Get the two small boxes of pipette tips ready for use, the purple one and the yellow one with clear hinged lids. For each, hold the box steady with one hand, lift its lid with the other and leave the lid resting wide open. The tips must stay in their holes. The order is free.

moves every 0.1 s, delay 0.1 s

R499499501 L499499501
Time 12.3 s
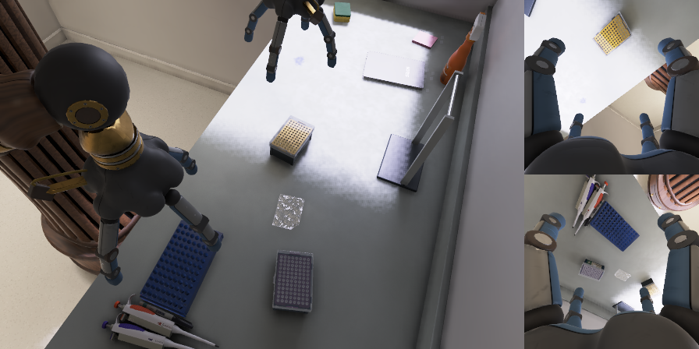C557 R459630312500600500542500591195t500390679i609500679m500609679r391500679e358573286 L521633428500600500458500409195t500610679i610500679m500390679r390500679e470577519

Lt500502499i502500499m500498499r498500499
Lt500510494i510500495m500490495r490500495
Lt500519488i520500489m500480489r480500489
Lt500522483i524500485m500476485r476500485
Lt500517487i519500487m500481487r481500487
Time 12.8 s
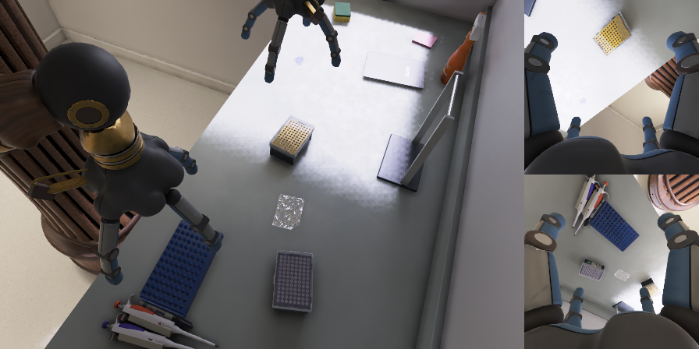C557 R460630312500600500542500591195t500390679i609500679m500609679r391500679e359573286 L521633428500600500458500409195t500624670i623500672m500377672r377500672e470577519

Lt500510491
Lt500503497
hold
hold
R500501500499499498500 L498500496498500498500
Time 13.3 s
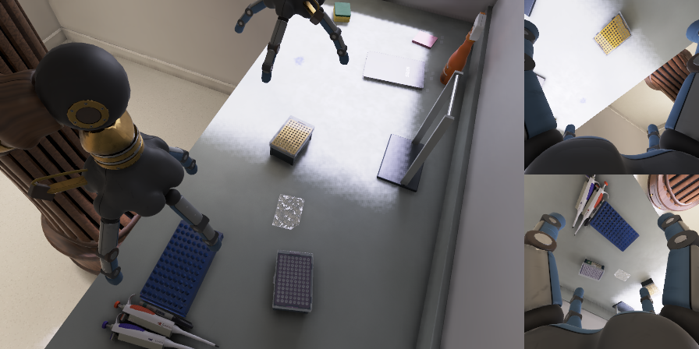C557 R460630312500600500542500591195t500390679i609500679m500609679r391500679e359573286 L521633428500600500458500409195t500637659i637500662m500363662r363500662e470577519

R502505500497497496500 L497501490496500496500
R504509500494494493500 L496503484493500494500
R508513501492492489500 L496505477489501492500
R510515501491491488500 L496505474487501490500
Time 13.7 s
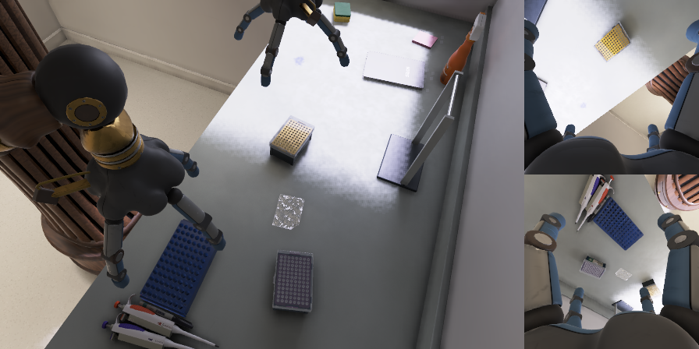C557 R461633311506600495538502593195t500390679i609500679m500609679r391500679e357574285 L520634423505600494458497409195t500637659i637500662m500363662r363500662e470579520

R510516500491490488500e492508495 L496505473487501489500
R510515500491490488500t500502501i497500501m500497501r503500501 L496506473487501490500
R510515500491491488500t500506502i491500503m500491503r509500503 L496506472487501490500
R510516500491491487500t500502501i497500501m500497501r503500501 L496507472487501489500
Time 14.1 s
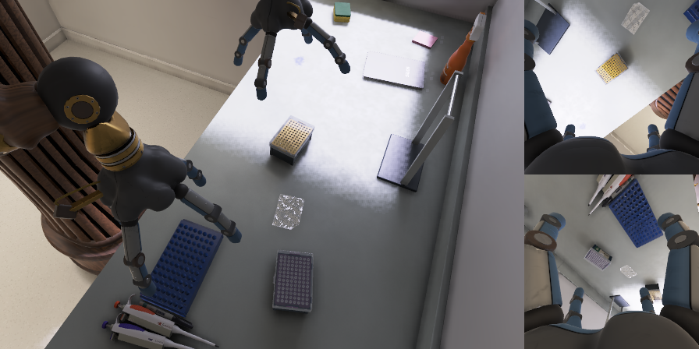C557 R467640311525595484524510596195t500391679i609500679m500609679r391500679e352578283 L519637411520595475455486412195t500637659i637500662m500363662r363500662e469585525

R510516499492491487500t500504501i494500502m500494502r506500502 L496507473487501489500
R510516499492491488500t500498499i502500499m500502499r498500499 L496507473487501490500
R511516500491490488500t500503500i496500501m500496501r504500501 L496507472486501490500
R511516500491490487500t500497499i505500498m500505498r495500498e493518496 L497507472486501489500
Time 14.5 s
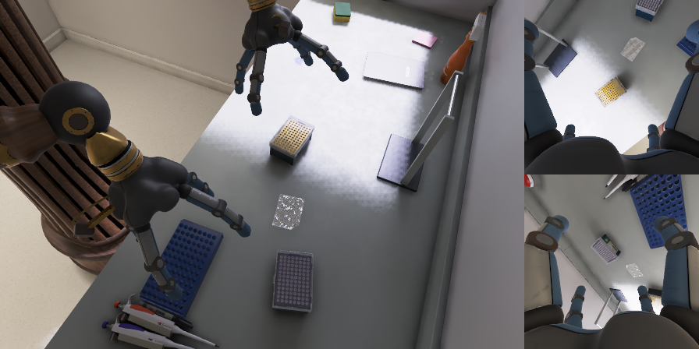C557 R473647310544586476513520597188t500395680i603500681m500603681r397500681e348584280 L519640397533584458451477416195t500637659i637500662m500363662r363500662e469594528

R511517499491491487500t500499499e492518496 L497507473487501489500
R511517498491491487500i504500498m500504498r496500498e492523496 L496507473487501490500
R511516498491490488500e493528496 L496507472487501490500
R511516499491490488500 L496507472487501489500
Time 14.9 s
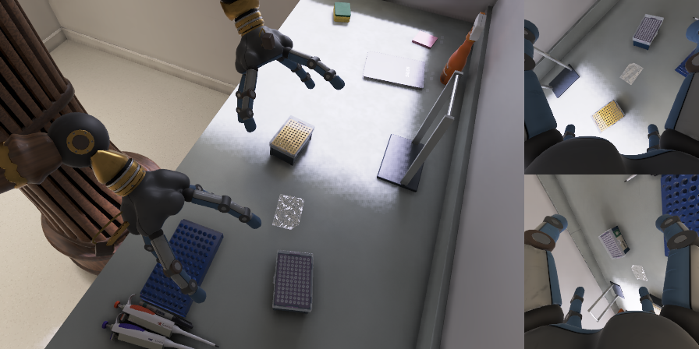C557 R479654309563573473504532595194t500394679i607500679m500607679r393500679e344592278 L518642384544569442446469422195t500637659i637500662m500363662r363500662e469607527

R512518498491491487500 L496508472487501489500
R512517498491491487500i499500500m500499500r501500500 L497508472487501489500
R512517498491491488500 L497508472487500489500
R510514498493492489500 L497507477489500491500
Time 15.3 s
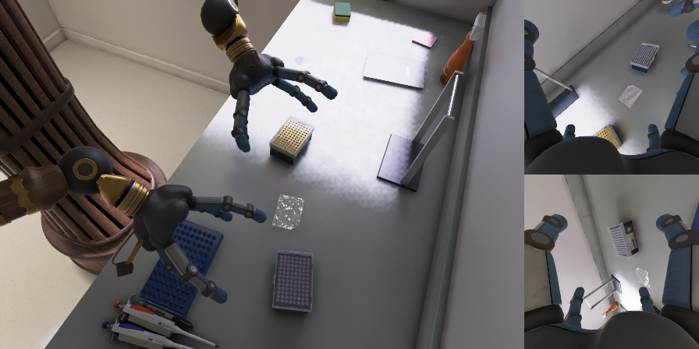C557 R485661309579556474497545589193t500394679i607500679m500607679r393500679e339606277 L517645371552549430440463429195t500637659i637500662m500363662r363500662e467625523

R507510498495494492500 L498504485492500493500
R504506499496496494500 L499502490494500495500
R504505500497497495500 L498502490494501496500e490528489
R504506499497497495500 L497502490494501496500e482543484
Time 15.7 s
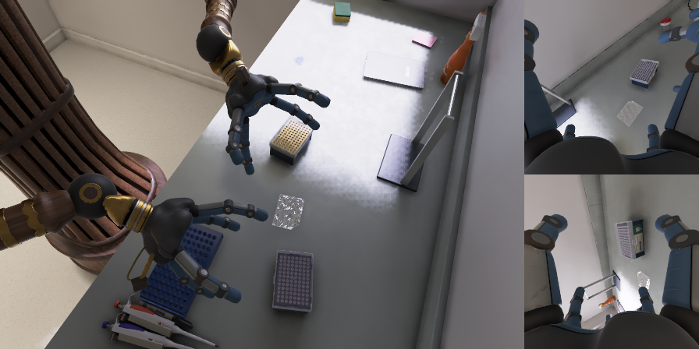C557 R490666308587544478494554584192t500394679i606500679m500606679r394500679e336617278 L517647363557534425436461434195t500637659i637500662m500363662r363500662e463640518

R505506499497497496500t500501500i499500500m500499500r501500500 L498501490495500496500e474556477
R504505500497497496500t500505501i493500502m500493502r507500502 L498500490496500496500e467560470
R503503500497497496500t500501500i499500500m500499500r501500500 L499502493496500497500e462558468
R502504500497497496500i501500499m500501499r499500499 L499502494496499497500e461551467
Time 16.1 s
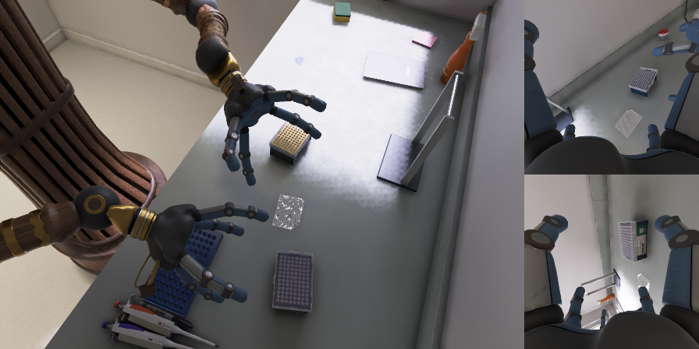C557 R492668308590538480494558582191t500394679i605500679m500605679r395500679e334624279 L516647358557526422433460438195t500637659i637500662m500363662r363500662e452661509

R503503501498498497500 L499501494496499496500e462544466
R503503500498498497500 L499503495496500497500e463537467
R503504500498498496500i501500500m500501500r499500500 L499503495496500497500e467529471
R503504500497497496500 L499502494496499497500e471523473
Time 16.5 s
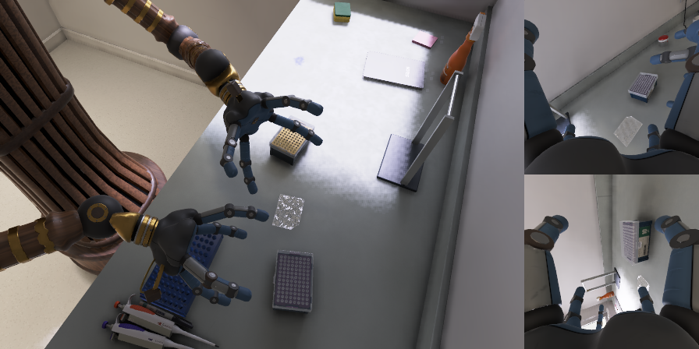C557 R493670307593533483493561579190t500395679i604500679m500604679r396500679e333629280 L516648354558520421431460440195t500637659i637500662m500363662r363500662e436681495

R505506501496496495500 L499503490494499496500e468522469
R508509499495495494500 L498505485492500494500e466520468
R507509500495495494500 L498505486493500494500e474514476
R505506500496496495500 L499503490494499495500e485508485
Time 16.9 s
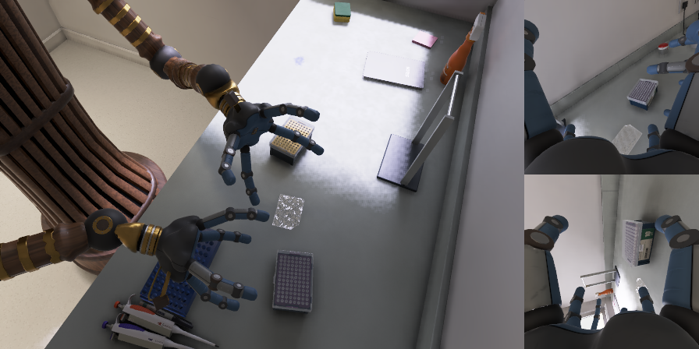C557 R497673307596524487493566574191t500395679i605500679m500605679r395500679e331638283 L515650349558509419428459444195t500637659i637500662m500363662r363500662e422690483

R503502502498498496500 L499500496496499497500e493503492
hold
R499499502500500500500
hold
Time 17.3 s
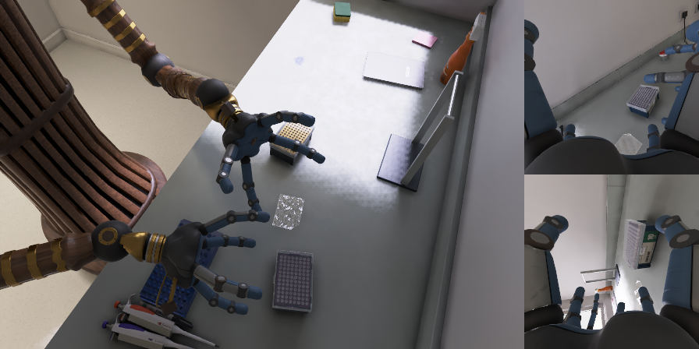C557 R498675307598519490494570572190t500395679i605500679m500605679r395500679e330645286 L515651346559502419427459446195t500637659i637500662m500363662r363500662e417693479

hold
hold
hold
R499498502 L499497502
hold
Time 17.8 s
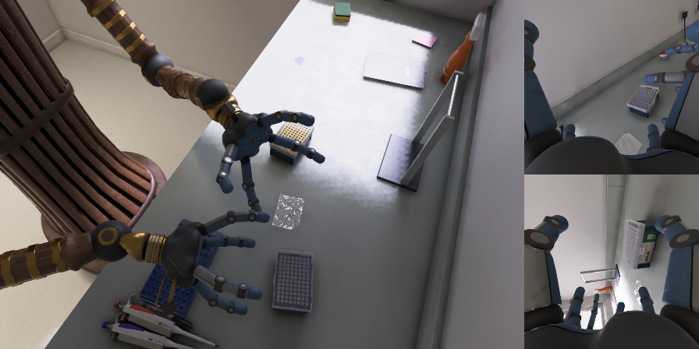C557 R498675307598519490494569572190t500395679i605500679m500605679r395500679e330645286 L515651346559502419427459446195t500637659i637500662m500363662r363500662e417693479

R499498502
hold
hold
R506503501 L500500500
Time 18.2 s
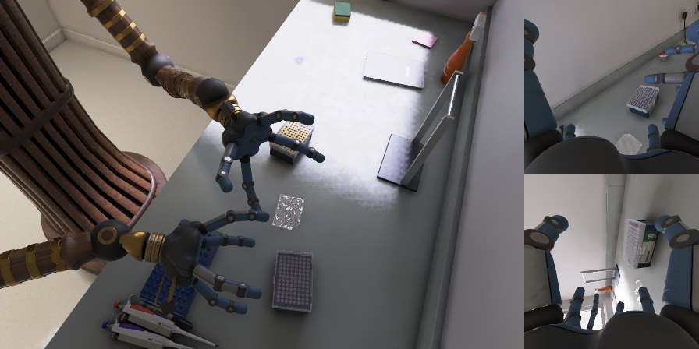C557 R498675307598519490494569572190t500395679i605500679m500605679r395500679e330645286 L515650346559502419427459446195t500637659i637500662m500363662r363500662e417693479

R512508500t500501500 L500501498
R518510500t500504501i494500502m500494502r506500502 L500501496
R521510499t500502500i498500500m500498500r502500500 L500501494e501499492
R522508499t500502500i496500501m500496501r504500501 L500501491e498499487
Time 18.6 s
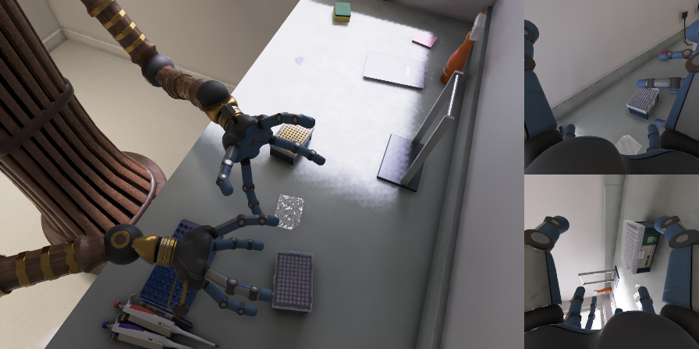C557 R505679306598519490494569572186t500397680i603500680m500603680r397500680e335647288 L515651344559502419427459446195t500637659i637500662m500363662r363500662e417692478

R520506499t500508502i488500503m500488503r512500503 L500502490e497498485
R518503499t500501500i501500500m500501500r499500500 L500502490e497498485
R515501501t500505501i491500501m500491501r509500501 L500503490e497498485
R511500501t500510501i484500501m500484501r516500501 L500502489e498498485
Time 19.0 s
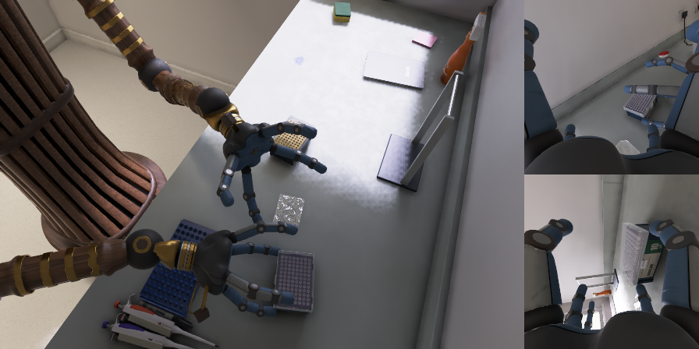C557 R514682305598519490494569572177t500401680i598500681m500598681r402500681e343649292 L516652339559502419427459446195t500637659i637500662m500363662r363500662e416692472

R507500500t500512502i481500502m500481502r519500502 L501502489e498498485
R503501501t500512500i480502501m502480501r517500500 L501503490e498497486
R500501501t500509500i481504501m504481501r512500500 L500503490e498497487
R499501502t500506500i481505501m505481501r509500500 L500503490e498497487
